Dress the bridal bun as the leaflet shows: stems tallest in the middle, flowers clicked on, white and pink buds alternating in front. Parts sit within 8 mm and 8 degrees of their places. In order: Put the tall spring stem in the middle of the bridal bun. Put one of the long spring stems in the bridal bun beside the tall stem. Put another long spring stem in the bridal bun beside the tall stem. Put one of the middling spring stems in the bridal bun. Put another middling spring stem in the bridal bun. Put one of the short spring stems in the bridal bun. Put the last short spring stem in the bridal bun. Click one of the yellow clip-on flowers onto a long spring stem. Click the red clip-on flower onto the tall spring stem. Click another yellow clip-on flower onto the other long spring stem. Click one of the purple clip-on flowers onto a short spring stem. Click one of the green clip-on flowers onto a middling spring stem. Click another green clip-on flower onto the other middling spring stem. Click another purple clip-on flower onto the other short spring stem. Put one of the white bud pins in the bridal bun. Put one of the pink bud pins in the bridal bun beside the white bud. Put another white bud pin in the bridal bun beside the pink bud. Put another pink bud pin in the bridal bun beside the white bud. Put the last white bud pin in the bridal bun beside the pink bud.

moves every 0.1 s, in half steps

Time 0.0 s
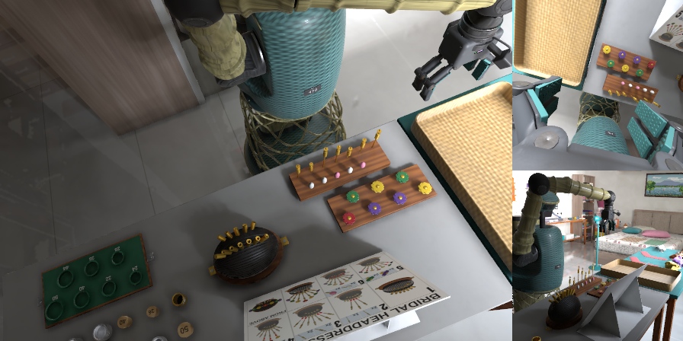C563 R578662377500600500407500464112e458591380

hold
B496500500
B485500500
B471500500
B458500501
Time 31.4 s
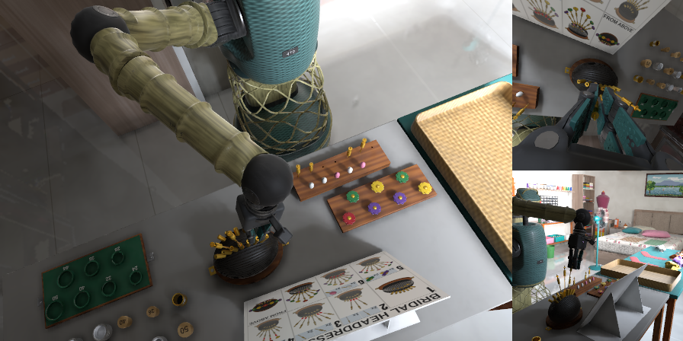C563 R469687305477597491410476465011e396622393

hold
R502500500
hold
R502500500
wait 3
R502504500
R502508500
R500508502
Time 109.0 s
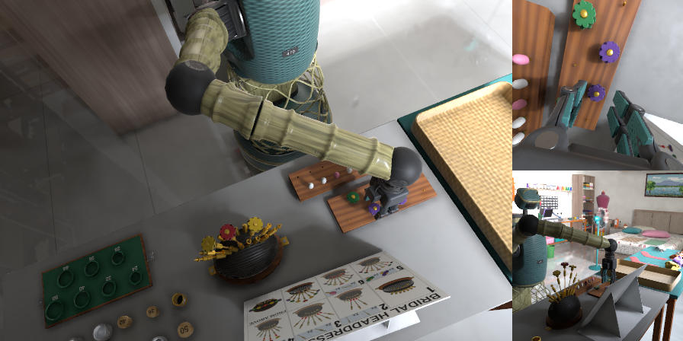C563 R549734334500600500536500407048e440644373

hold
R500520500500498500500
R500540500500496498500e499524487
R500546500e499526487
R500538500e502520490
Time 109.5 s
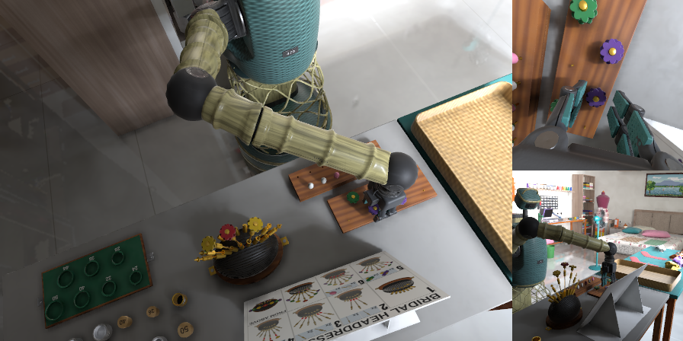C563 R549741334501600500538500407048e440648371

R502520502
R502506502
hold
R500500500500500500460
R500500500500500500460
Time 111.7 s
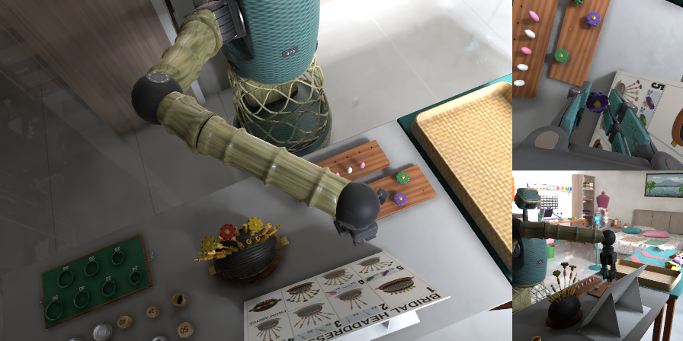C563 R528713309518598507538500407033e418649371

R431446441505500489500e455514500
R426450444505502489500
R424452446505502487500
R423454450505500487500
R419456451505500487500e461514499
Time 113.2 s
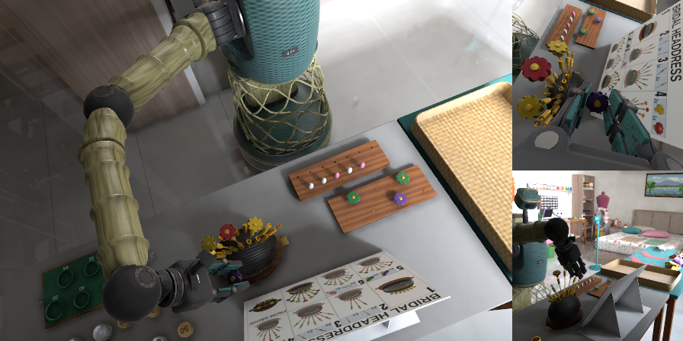C563 R455685278552583520536500407033e381661376

R398502508505500489500e438524521
R400508514505500489500
R403518523507500487500
R405528532507500487500
R422540538505500489500
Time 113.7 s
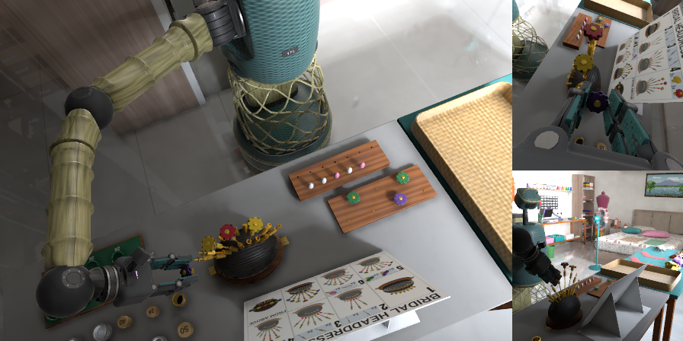C563 R428689283561576523536500407033e362669383

R446548541505500489500
R480546534
R507538524503500497500
R515520514
hold
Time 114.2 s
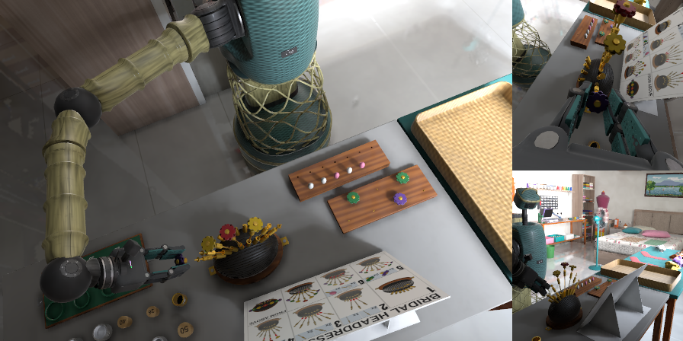C563 R421700290566571525536500407033e350675390

hold
hold
hold
hold
R506520501
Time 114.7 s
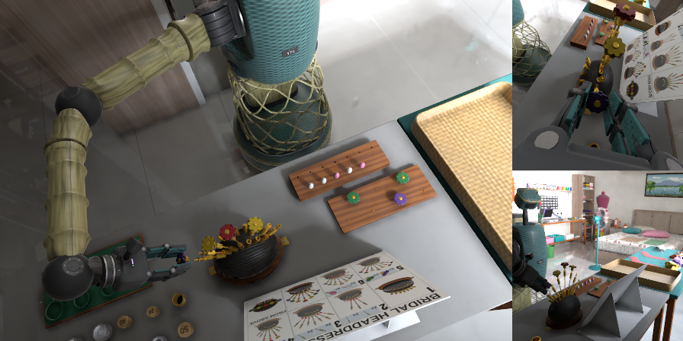C563 R423699291566571525536500407033e350675390

R512538501500500498500e497520497
R516536502e497520497
R517522506
R517512508
R517512508
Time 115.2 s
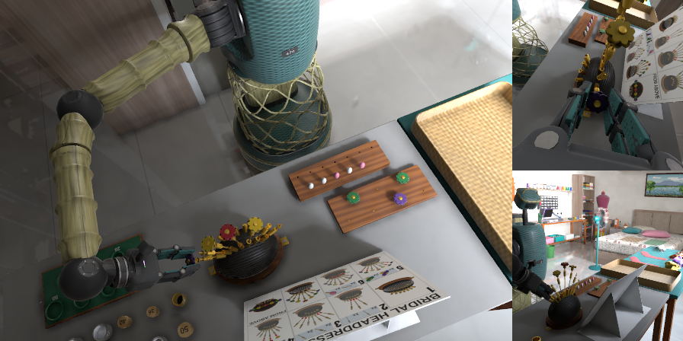C563 R426706291566571525536500407033e349679390

R517514506
R517516506
R517518506
hold
R521514505
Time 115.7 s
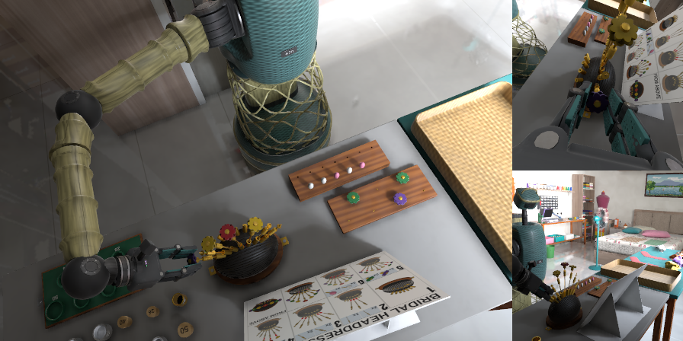C563 R426708292567570525535499406033e348679390

hold
R521512505
R513504505
R506496501500500502511
R506496501
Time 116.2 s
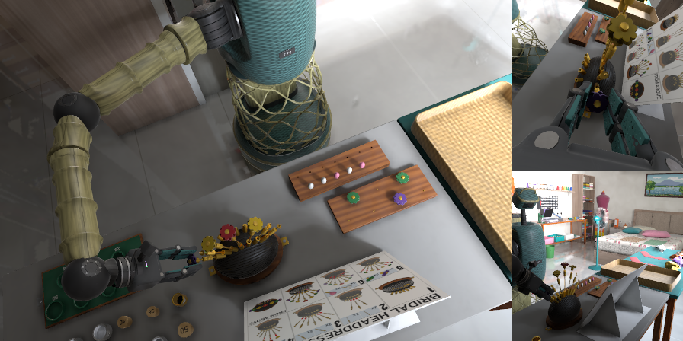C563 R426707291566571525536500407033e349678390

R506496501500500500500
hold
R498502500
hold
R494506499
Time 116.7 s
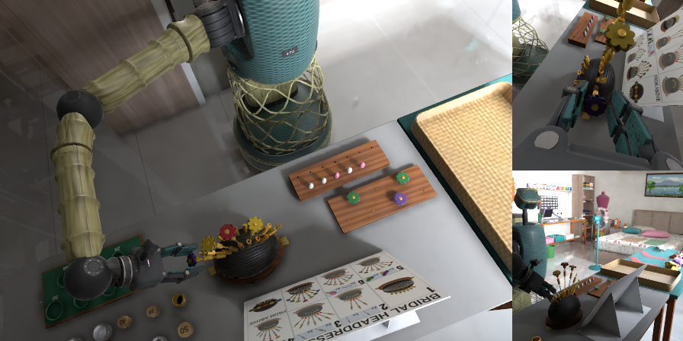C563 R428706292566571526536500407044e349678390

hold
R491502496
R485480495
R474458496500500502504
R472440514497500505500
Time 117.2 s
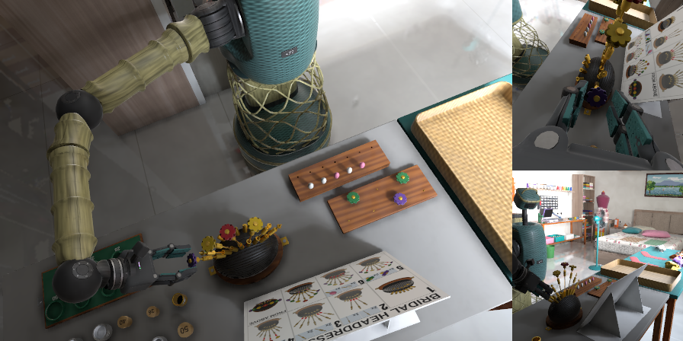C563 R423703290566571526536500407047e350677390

R479434536496500509500
R496434563495500511500e463486537
R517442580495500513500e458492542
R534456586495500515500e463492539
R546468586495498515500e473492529
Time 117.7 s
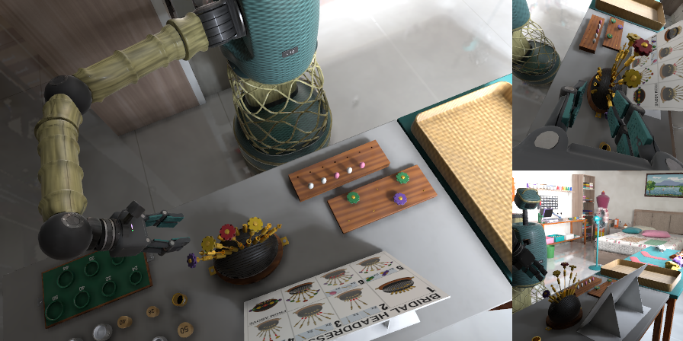C563 R424688307558579521535499406048e340673399

R557480585497498514500
R565488582497500514500
R575494576497500514500
R584500572495500513500
R588510565495498513500
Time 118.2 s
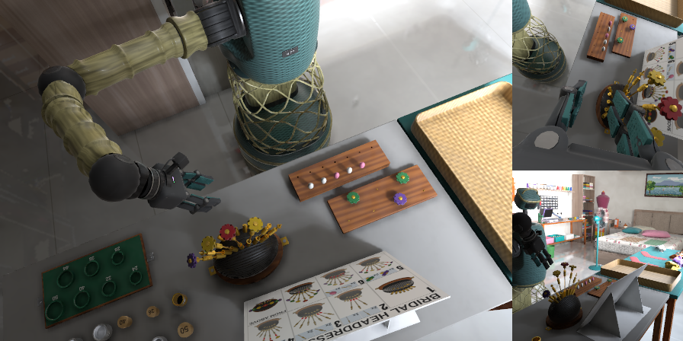C563 R440685326548586518535500406048e338669403

R589516559497498514500e524478483
R593520552497500514500e534474477
R594526546495500513500e541470474
R596530540495500513500e550468468
R595534534495500513500
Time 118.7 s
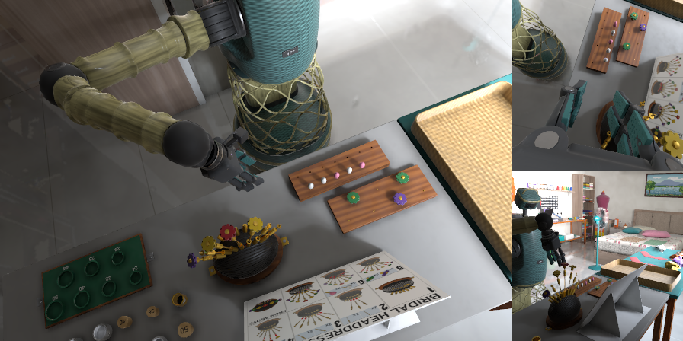C563 R467691342535593513536500407048e348661397

R598538528495500513500
R598540522495500513500
R596544518495500513500e581468459
R593546513495500513500e585474458
R593548507493500513500e591474461
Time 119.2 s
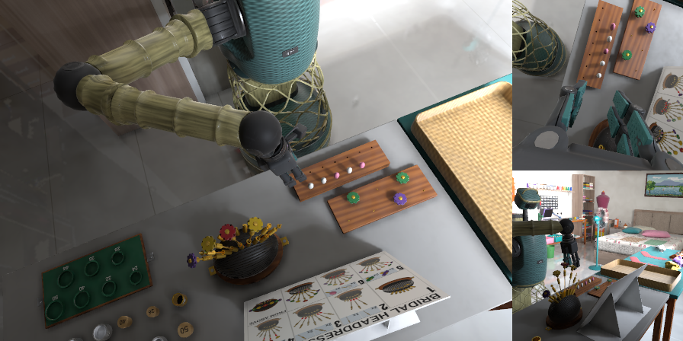C563 R493703347522597509536501407048e369651386

R593552505493500513500e597476462
R594554501493500511500e603480464
R591556496493500513500e606484466
R588558491495500513500e610492467
R587560487495500513500e611496472
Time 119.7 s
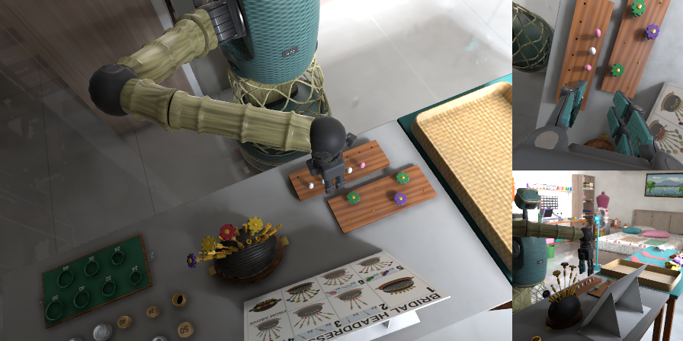C563 R518718347509599504536501407048e398646376

R581564486493500513500e608502475
R573566484493500511500e599510479
R552558487494500507500e571516483
R528544492
R510522494
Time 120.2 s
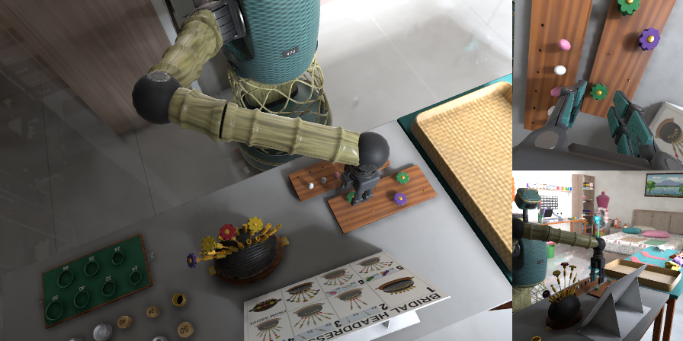C563 R535733344500600500536500407048e420649371

R500508498
R500502500500500500500
hold
R500502500
R500520500500498500500
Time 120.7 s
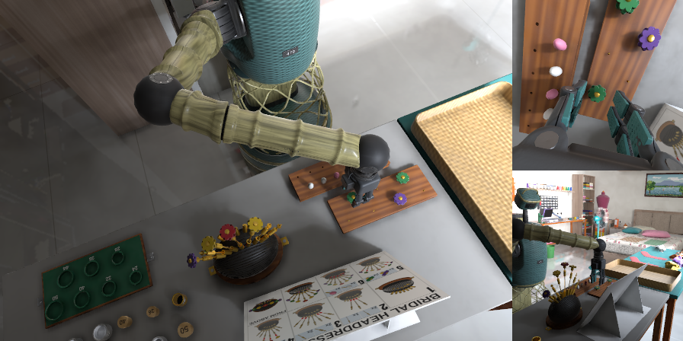C563 R535735343500600500536500407048e421649371

R502538500500496500500
R502544498500496502500
R502536498e506518491
R500520500500498500500
hold
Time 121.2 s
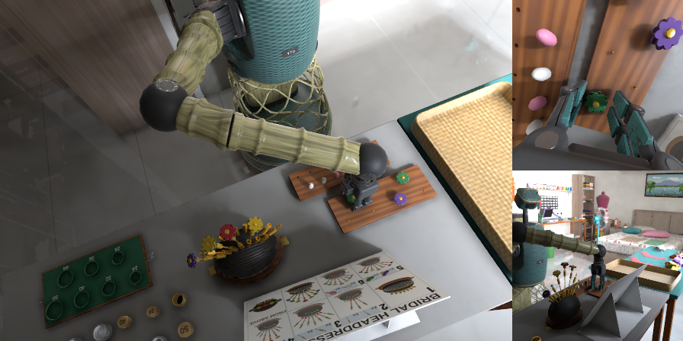C563 R535744343500600500539500408048e423653369

hold
R502498502500500500460
R502500500500500500460
R500500500500500500460
R500498500500500500466
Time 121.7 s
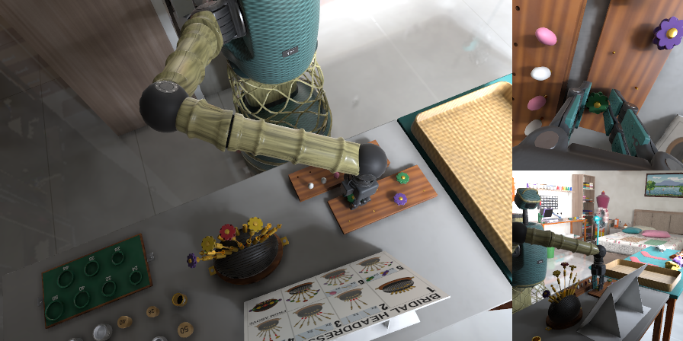C563 R535744343500600500539500408033e422653369

hold
hold
hold
R500476502
R495450503
R475430509501502496500e460474515
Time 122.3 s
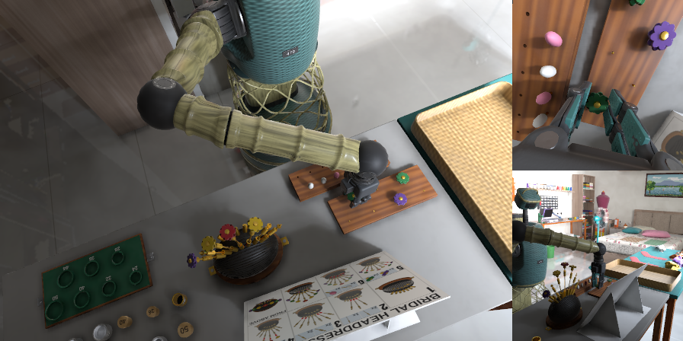C563 R535739344500600501539501408033e421650370

R451426516502502492500e428478519
R432428520504500491500e409482523
R422430519506500491500e400488525
R416432516506500491500e395496528
R413434513506500491500e396500532
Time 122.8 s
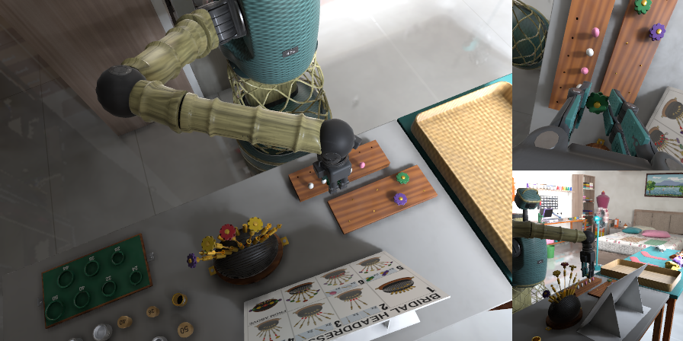C563 R517719348509600503538499408033e396646377

R410440508506500491500e398504534
R411440504504500491500e399510537
R410440498504500491500e405516538
R407444493506500491500e409520539
R407446487506500491500e415522538
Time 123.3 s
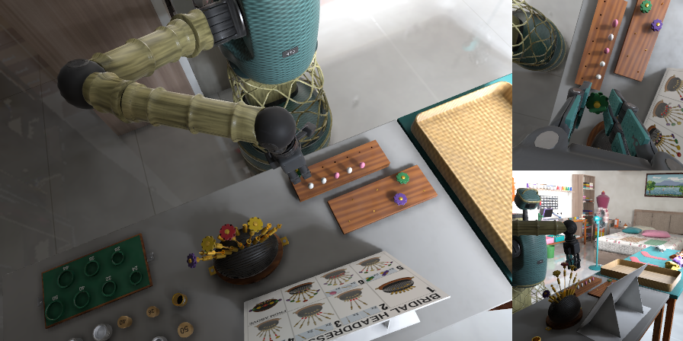C563 R495704349518598506538499407033e369649387

R407448483504500493500e422526538
R407450477504500493500e430528536
R408452471506500491500e437528533
R410454463506502491500e446526529
R410458455504502491500e455524527
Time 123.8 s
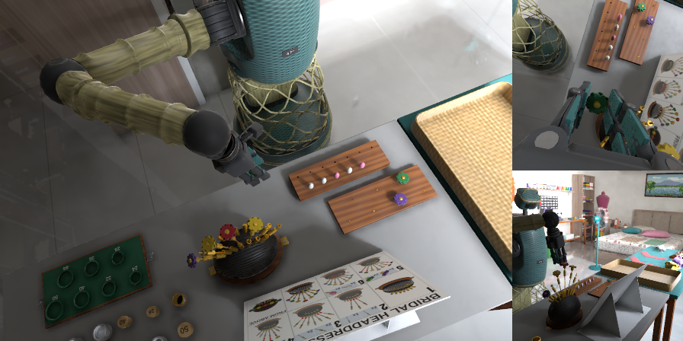C563 R467689342527596511537500407033e350657397

R411460447504500491500e465524521
R415464442504500491500e474522515
R420470435504500491500e484516507
R426474430504500491500e494510501
R432480421502502492500e504506493
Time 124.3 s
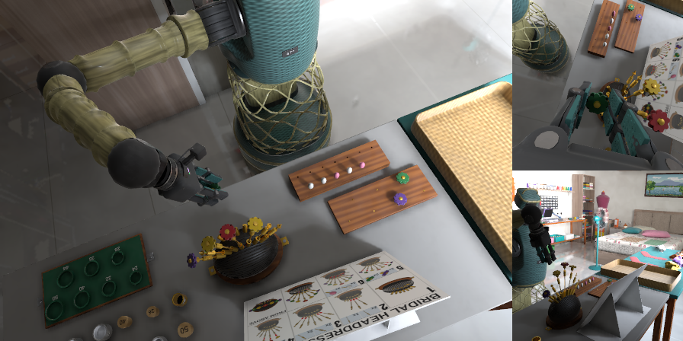C563 R444680325537592515537500407033e344662400

R437486414502502492500e514504485
R445494408504500491500e526502477
R454504405504500491500e536500469
R468520407502502492500e541502462
R486532417502502492500e541508462
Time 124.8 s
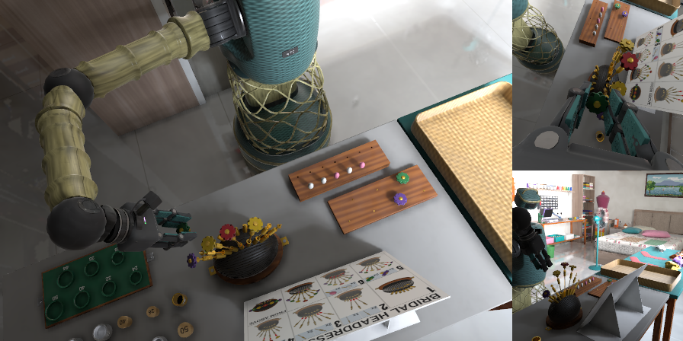C563 R429680301545587518536500407033e351663394

R504540446
R515540477
R513524497
hold
hold
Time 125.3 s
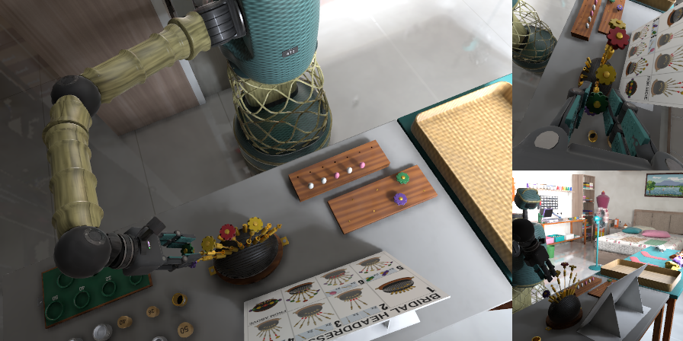C563 R430687294547587518536500407033e355665390

hold
R504520501500500498500
R508538500
R510538500
R512528503
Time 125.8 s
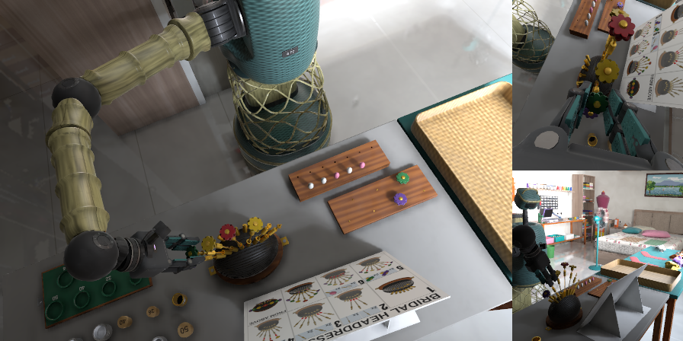C563 R432694293548586518536500407033e354667390

R511518507
R511516505
R511518505
R513518505
hold
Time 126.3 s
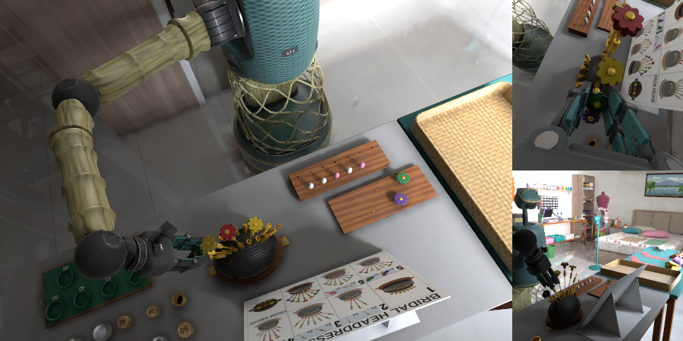C563 R433697294548586518536499407033e353668390

R512518501500500500500
hold
hold
R508508500
R502502498500500500511
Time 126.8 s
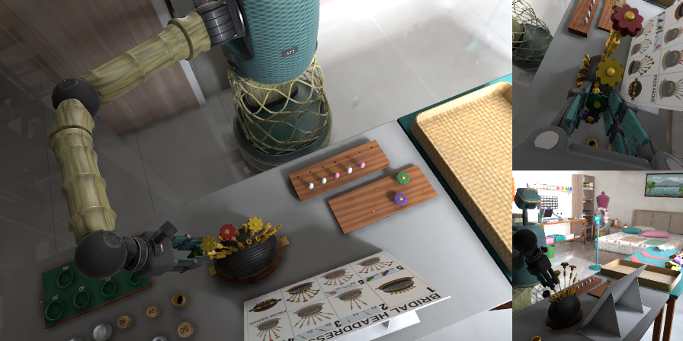C563 R433697294547586518536500407033e353668390

R502500500
hold
R500494502
R496492499
R486476497e503498497
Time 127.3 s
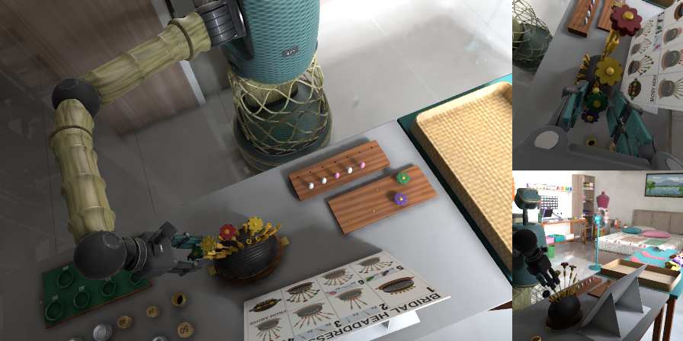C563 R433696294548586518536499407044e353668390

R480454498500500500504e504492499
R481434512499500504500e500480508
R490426535499500506500
R510436564496500507500
R531452581496500509500
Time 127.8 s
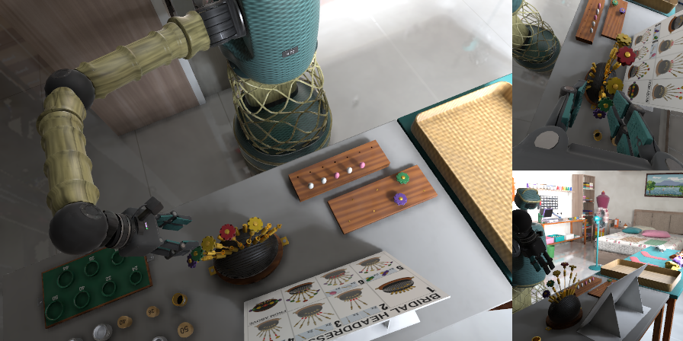C563 R431680303544588515535499406048e350663394

R550468589498500510500
R562482588498500508500e484492517
R571494586498500508500e489496512
R574500580498500508500
R579506575498500508500
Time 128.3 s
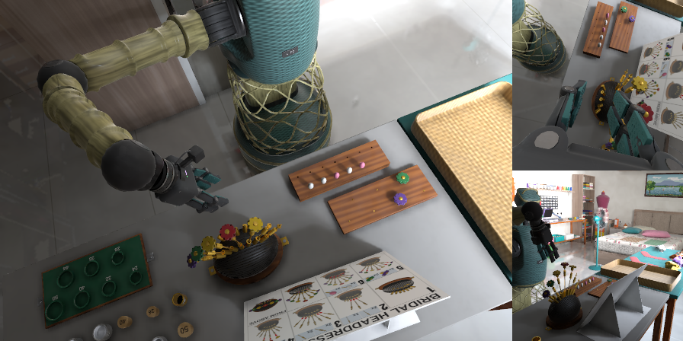C563 R449677326537592513535499406048e346660399

R584512572498498508500
R587516567498498508500e523480489
R589520561500500508500e531482482
R592526556498500508500
R595526552498500508500
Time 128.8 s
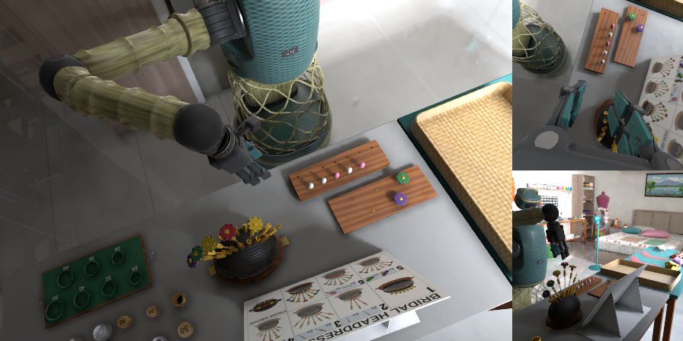C563 R472682342529595510536499407048e353653396

R595528550498500508500
R596532546498500508500e560472472
R597536540498500508500e566474470
R597536534497500505500e572472471
R597536532497500505500e580470471
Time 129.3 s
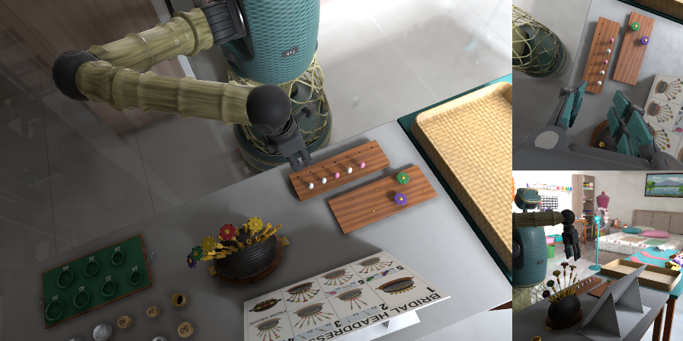C563 R498691354522597508536500407048e371644389

R600540529496500507500e589472469
R601544523496500507500e595476470
R600544520496500507500e598480473
R597542516496500507500e602484474
R599546514496500507500
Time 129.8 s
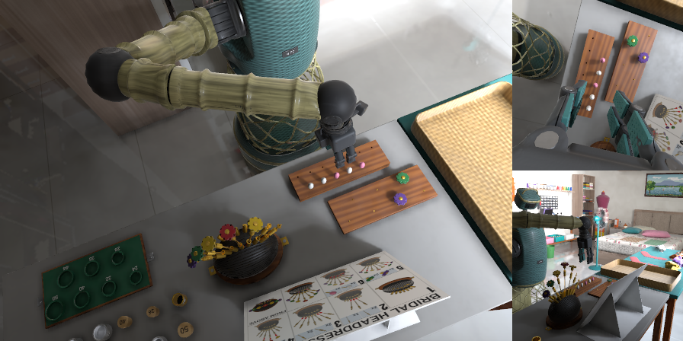C563 R523701359514599505536500407048e397638381

R600548510497500505500
R599550508496500507500e611500480
R596550501496500507500
R597552499496500507500
R595554497497500505500e613516491
